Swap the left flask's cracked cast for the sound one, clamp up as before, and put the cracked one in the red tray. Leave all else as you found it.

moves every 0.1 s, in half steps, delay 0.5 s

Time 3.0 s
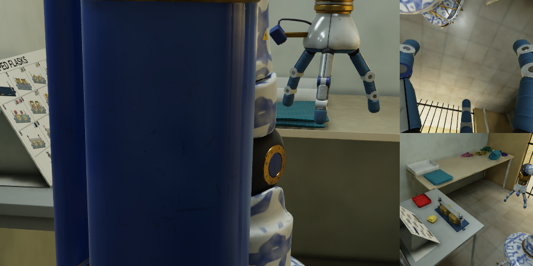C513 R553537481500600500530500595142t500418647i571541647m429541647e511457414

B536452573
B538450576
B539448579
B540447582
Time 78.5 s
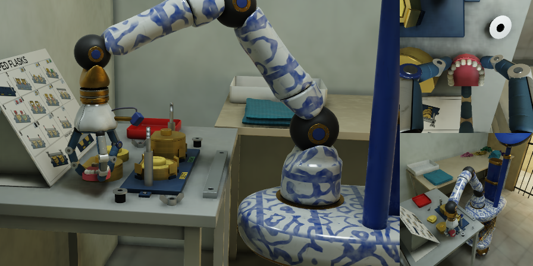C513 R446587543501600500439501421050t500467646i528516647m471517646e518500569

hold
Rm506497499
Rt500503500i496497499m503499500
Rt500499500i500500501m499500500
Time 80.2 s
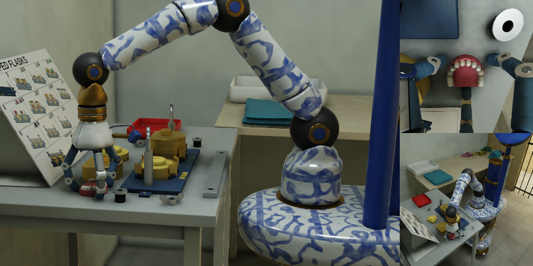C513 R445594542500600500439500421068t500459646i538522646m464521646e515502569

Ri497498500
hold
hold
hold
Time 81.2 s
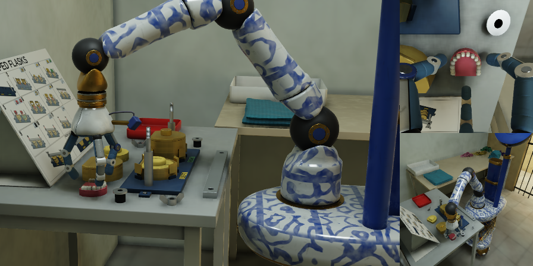C513 R445587542500600500439500421069t500458647i537521646m463521647e518500569

Ri506503498
Rm497502499
R500498500i500500499m500500499
R507484507t500511500i495497500m505497500
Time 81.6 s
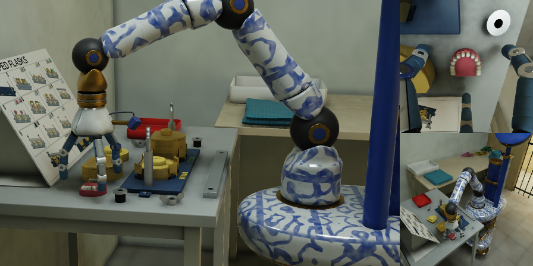C513 R445587542500600500439500421134t500424648i565538649m436537649e518500569

R522462517t500513500i490494500m510494500
R537440528t500511499i490494500m510494500
R545426534t500507499i490494500m510494500
R550418537t500505500i490494500m510494500
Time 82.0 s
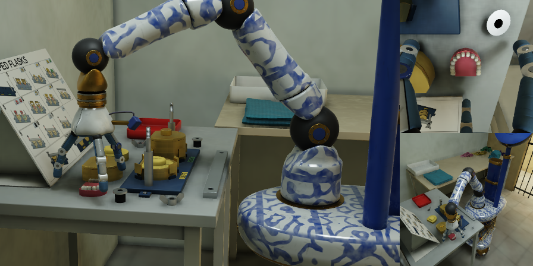C513 R445587542500600500439500421142t500418647i571541647m429541647e518500569

R551416540t500505500i490494500m510494500
R552416541t500505500i490494500m510494500
R552416541t500507500i490494500m510494500
R559434545t500508500i490494500m510494500
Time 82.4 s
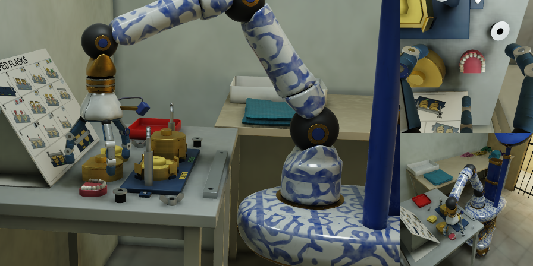C513 R450578546499600500439499421122t500431647i560535647m440534647e524496570

R567466550t500509500i490494497m510494497
R561514546t500509500i490494493m510494493
R543560532t500509500i490494489m511494489
R528590520t500508499i494497493m505497493
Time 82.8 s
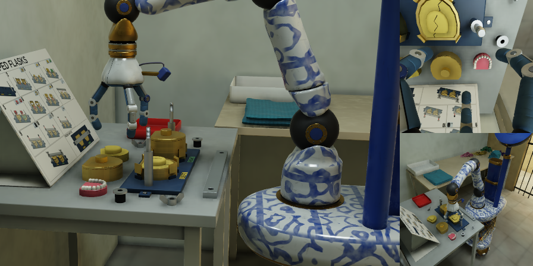C513 R461561555499600500439499421099t500438647i548527647m452527647e538489572

R519598515t500511494i496498494m504498494
R513588509t500512490i497499496m502499496
R507568504t500511488
R504540500t500507496i497498498m503498498
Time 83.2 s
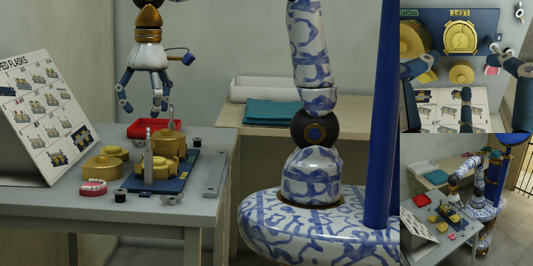C513 R474560565499600500439499421067t500451647i533519640m468518640e554485572

R502516501t500502503i494496497m506497497
Rt500498502i500500499m500500499
Rt500500495i502501500m498501500
Rt500501494
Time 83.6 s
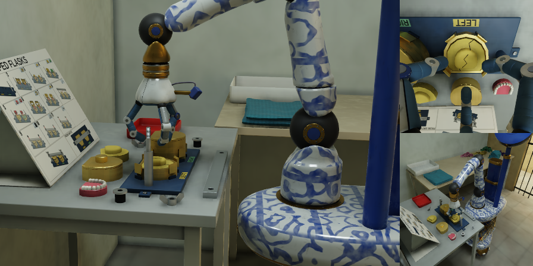C513 R477577567500600500439500421052t500464639i528516634m472516634e552485573

R500514500
R501534498
R501542498
R500534500500498500500
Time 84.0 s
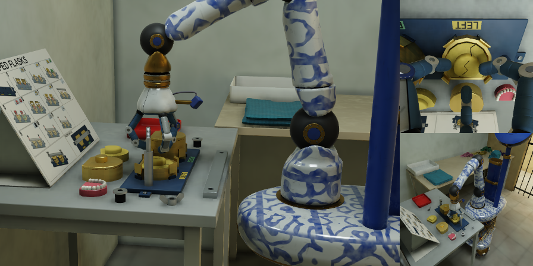C513 R477581567500600500439500421046t500467636i526515632m474515632e551485573

R500520500
R500508500
hold
hold
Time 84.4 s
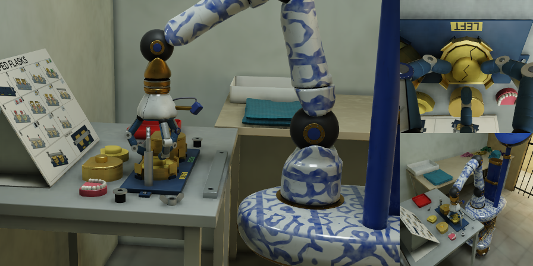C513 R477585567500600500439500421048t500468633i527516632m472516632e549486573

Rt500503500i497499501m503499501
Rt500505500i496498500m504498500
hold
Rt500503500i496498500m500500501
Rt500501500i496498500m499500500
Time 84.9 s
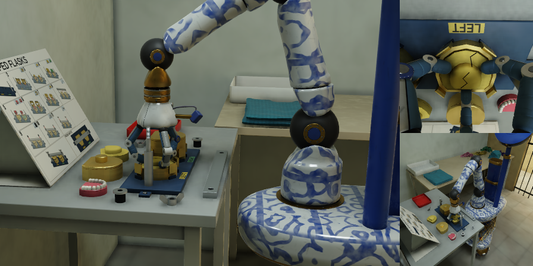C513 R477589567500600500440500420048t500468633i527516632m472516632e547486574

Rt500504499i497498499m504498499
Rt500509496i490494494m512493494
Rt500515493i484490489m519489489
Rt500513493m517490490
Rt500510495i488493493m513492493
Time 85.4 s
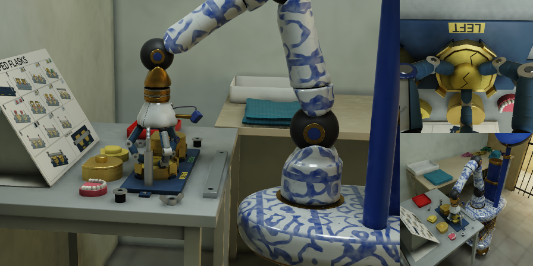C513 R477589567500600500440500420041t500472633i523514632m474515632e547486574

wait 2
R500474500
R499444502
R497416508t500511494i487493492m514491492
R497406519t500512493i485492490m516490490
R495412544t500514492i483490489m517489489
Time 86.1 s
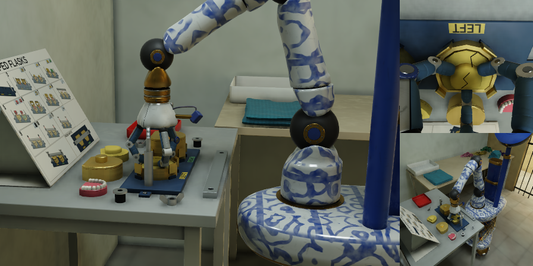C513 R477589567500600500440500420037t500474632i522513632m476514632e547486574

R495430571i482490489m518488488
R494450591
R493462600
R492466602
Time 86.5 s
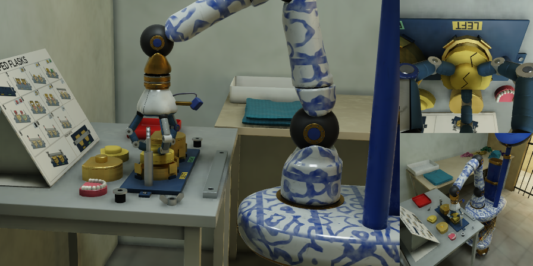C513 R477579567500600500440500420037t500474632i522513632m476514632e552485573

R492468602
R494470603
R494474603
R492482604
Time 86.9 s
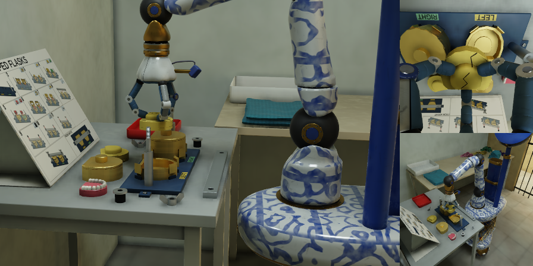C513 R476563583500600500440500420037t500474632i522513631m476514632e554485575

R492494604
R494512603
R493528600
R492540597
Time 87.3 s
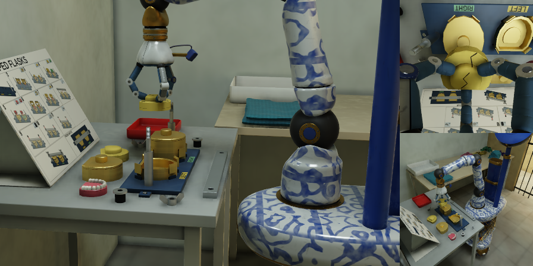C513 R474557602500600499440499420037t500474632i522513632m476514632e550486578

R493548593
R493550593
R494550591
R493552593
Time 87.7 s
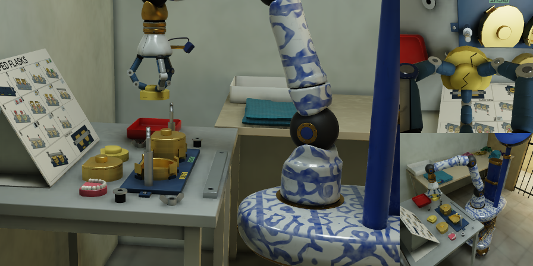C513 R472556624500600499440500420037t500474632i522513632m476514632e543489586

R493552593
R493552593
R493550588
R494542577
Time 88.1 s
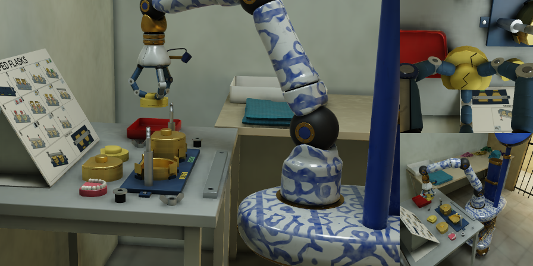C513 R470565644500600499440500420037t500474632i522513632m476514632e534495596

R494534561
R497518534502500501500
R498506511
hold
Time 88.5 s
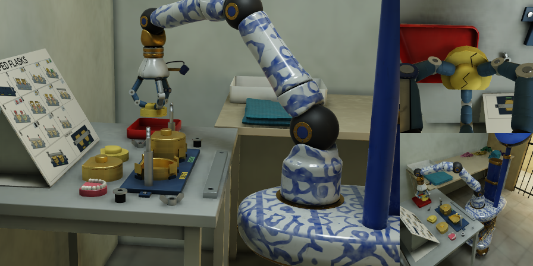C513 R468576664500600499440500420037t500474632i522513632m476514632e526505609

hold
R500512500
R500528500
R500534500
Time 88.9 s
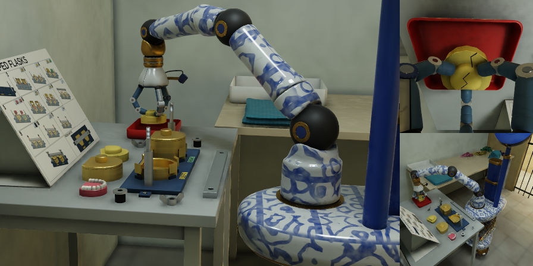C513 R467583677500600499440500420037t500474632i522513632m476514632e522514618

R501528498
R501514498
hold
R500498500
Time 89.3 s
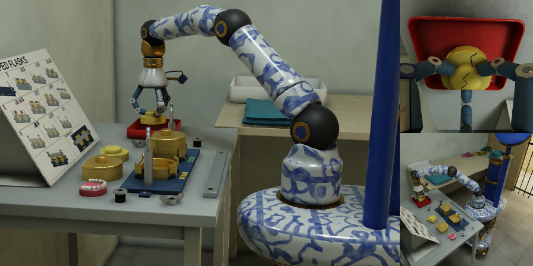C513 R467584677500600500440500420037t500474632i522513632m476514632e522514618

hold
hold
R500502500t500515491i483490489
R500508500
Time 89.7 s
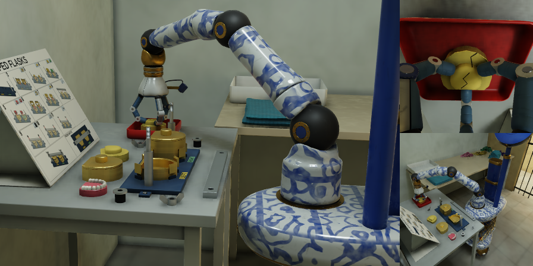C513 R467590677500600500440500420037t500474632i522513632m476514632e521515619

R500510500
R501510498
R501510498
R500498500
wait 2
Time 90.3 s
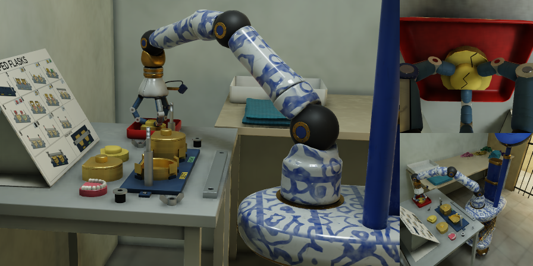C513 R467591677500600500440500420037t500474632i522513631m476514632e521515619

hold
hold
hold
R500500500t500510494i487493493m513491493
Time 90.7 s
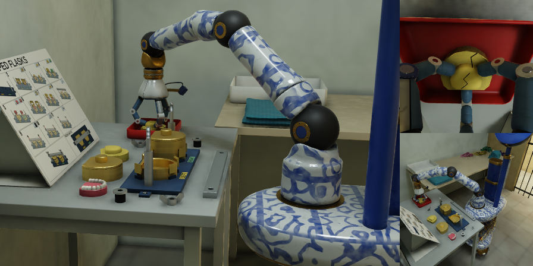C513 R467592677500600500440500420037t500474632i522513632m476514632e521515619

Rt500503498i496498498m504497498
Rt500499500i501500500m500500501
Rt500499500i501501500m499501500
Rt500498500i501501500m499501500
Rt500498500i501501500m498501500
Rt500495501i504502501m496502503
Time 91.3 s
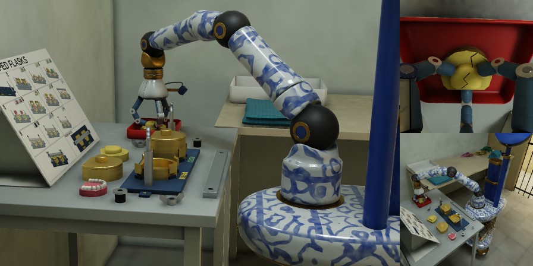C513 R467592677500600500440500420037t500474632i522513632m476514632e521515619

Ri505503501m495502504
Ri505502502m495502505
Ri502501501m494502505
R500498500
R498474499m493503504
R496450491
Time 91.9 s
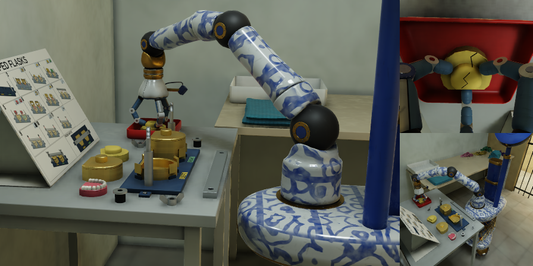C513 R467592677500600500440500420047t500468633i527516633m473516633e521515619

R489442462500496500500m500500498
R479452432500492500500m504498496
R472476411498488499500
R469496400498486499500
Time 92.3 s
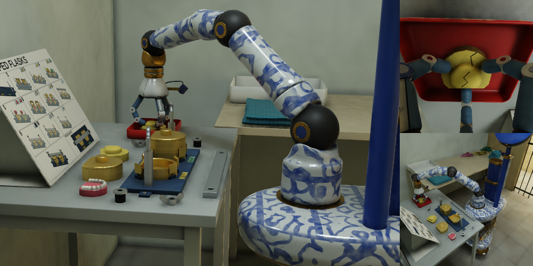C513 R467591677499600500440500420051t500467633i529517634m471517636e522515619

R467508396500486500500
R467508396500488500500
R467508396498488499500
R468508394498486499500
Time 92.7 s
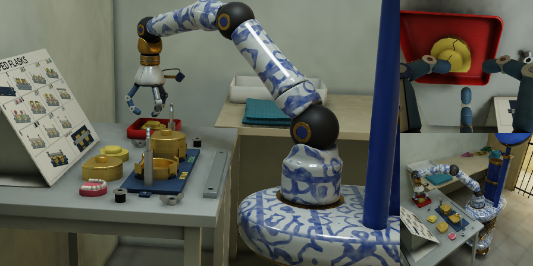C513 R464580667499600500443500418051t500467633i529517634m470517635e523510614

R468508394500486500500
R467508396500488500500
R469508397498488499500
R469508400498488499500
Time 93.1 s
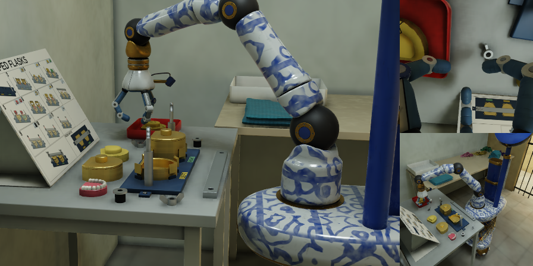C513 R458582645500600500451500413051t500467633i529517634m471517634e524503603

R472506413500488500500
R478506434499492502500
R489504465497496501500
hold
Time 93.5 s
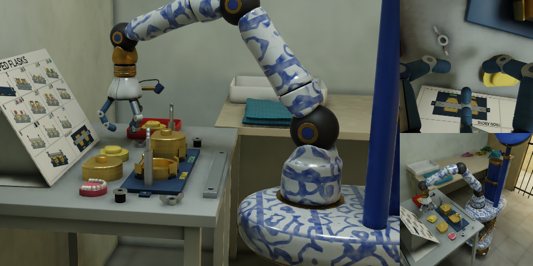C513 R451583623500600501460501408051t500467633i529517634m471517634e524499594

R501500498
hold
R500504500t500501499i499499499m501499499
R499522502t500502501i496498499m504498499
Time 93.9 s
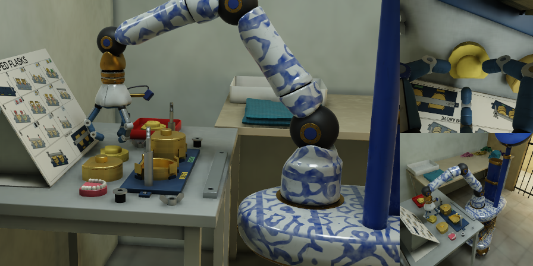C513 R446585606500600500466500406051t500467633i529517634m471517634e522499588

R499538502t500501500i499499499m501500499
R499538502t500501501i497498499m503499499
R500526500t500500499i501500500m499501500
R500512500
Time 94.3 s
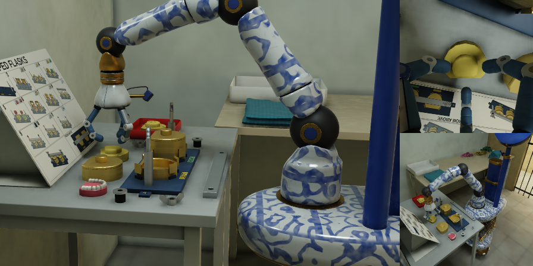C513 R446585606500600500467500406051t500467633i529517634m471517634e522499588

R500504500
Ri501501500
hold
Rt500502500i497499500m502498500
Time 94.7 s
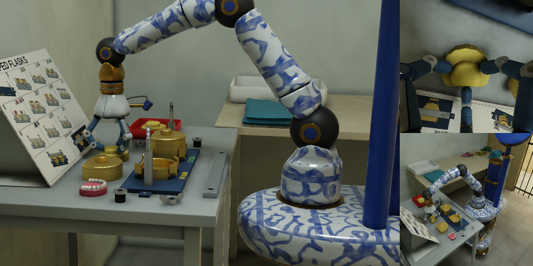C513 R446592606500600500467500406046t500468634i526515632m474516633e520501588

Rt500504500i496498500m504498500
hold
Rt500503500i496498500m500500501
Rt500501500i500499500m500499500
Rt500507497i492495496m508495496
Rt500513494i485491491m516491491
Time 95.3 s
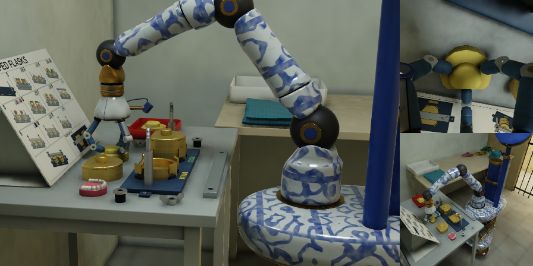C513 R446593606500600500467500406045t500469633i526515632m474515632e519501589

Rt500516492i481489487m520489487
Rt500513494i485491490m516490490
Rt500510495i487493493m513492493
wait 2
R501474498500502500500
R504448493
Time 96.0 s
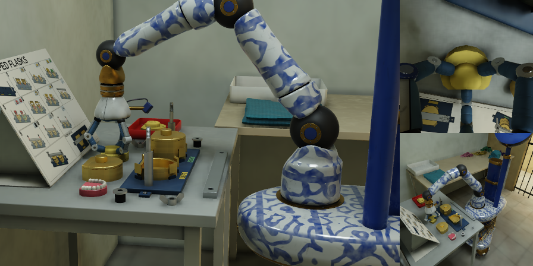C513 R446593606500600500467500406037t500473632i523513632m477514632e519501589

R517430478500504500500i486492492m514491492
R530426460500508500500
R544432443500514500500t500512494i485491491m515490491
R553446432500516500500t500514493i483491489m517489489
R557462425498516499500t500514492i482490488m518489488
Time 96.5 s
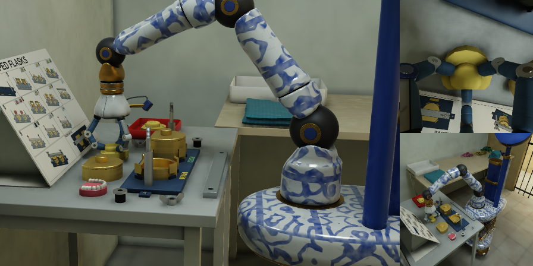C513 R446588606500600500466500406037t500473632i523513632m477514632e521499588

R560474422498516499500
R561492420499518497500
R562508418499518497500
R561520420500518500500
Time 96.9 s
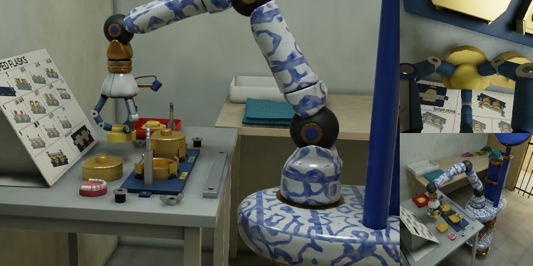C513 R454576596499600500459500409037t500473632i522513632m477514632e529494583

R555526429500516500500
R538532451498510499500
R520536472498506499500
R509524489
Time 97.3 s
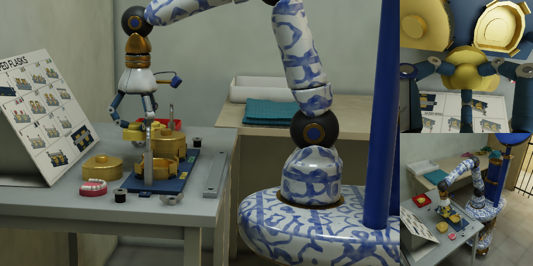C513 R466572580500600500448500415037t500473632i522513632m477514631e543488576

hold
hold
hold
R500500500
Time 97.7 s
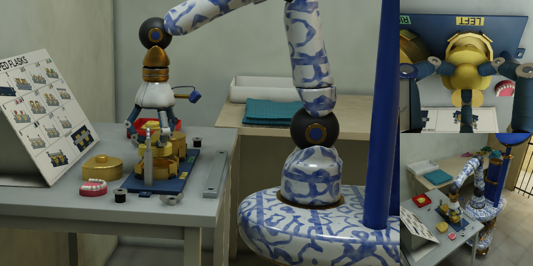C513 R476579568499600500440500420037t500473632i522513632m477514631e552485572

R500504500
R500508500499500497500
R500510500
R500508500
R502508501
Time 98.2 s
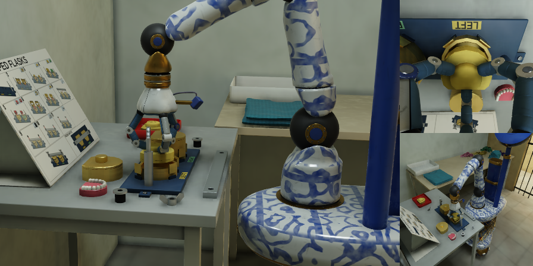C513 R477581567500600500439500420037t500473632i522513632m477514631e551485572

R500508500
R500506500
R500506500
R500508500
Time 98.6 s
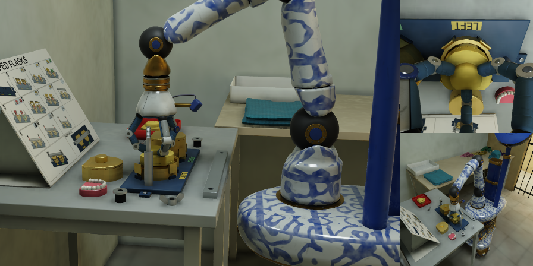C513 R477583567501600500439500420037t500473632i522513632m477514631e550486572

R500510500
R500510500
R500510500
R500510500
